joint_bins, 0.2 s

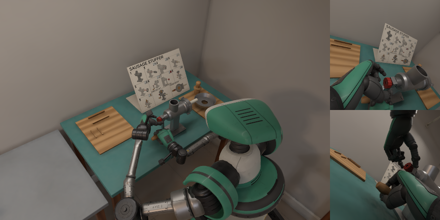R joints 61 22 -82 112 -43 -98 81, 558 -15 35, 77 -22 -60, 60 -9 79, 0, tips 16 36 122, 17 49 123, 7 45 63, -10 43 56, -22 42 51. L joints 75 46 -56 112 -102 42 -109, 552 -24 156, -18 -86 -47, -98 15 9, 28, tips 15 -17 124, 15 -77 126, 6 -44 74, -10 -40 66, -21 -39 60. Torso joints 135. Base. Camera -71 677 1070, 47 -57 -67, -75 -67 4

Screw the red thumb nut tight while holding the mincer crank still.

128 128 128 128 128 128 128 1 128 128 128 128 128 128 128 128 128 128 128 128 128 128 128 144 114 127 103 162 170 142 76 128 128 128 128 128 128 128 128 128 128 128 128 128 128 128 128 128 128 128
